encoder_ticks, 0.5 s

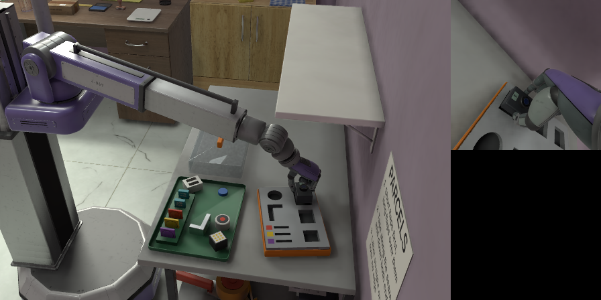R joints 15 81 271 20 -48 -34, 875 -161 71, 0 0 -100, 99 17 0, 23, tips 16 15 122, 15 73 123, 7 32 70, -8 29 64, -17 31 56. Torso joints 650. Base. Camera 768 -1238 997, -10 80 -59, 99 13 0
2220,2969,271,2270,1501,1665,23,16,15,122,15,73,123,7,32,70,-8,29,64,-17,31,56,650,0,0,2048

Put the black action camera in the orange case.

2224,2959,274,2285,1507,1649,8,16,35,118,18,52,119,7,33,70,-8,29,63,-16,31,57,650,0,0,2048
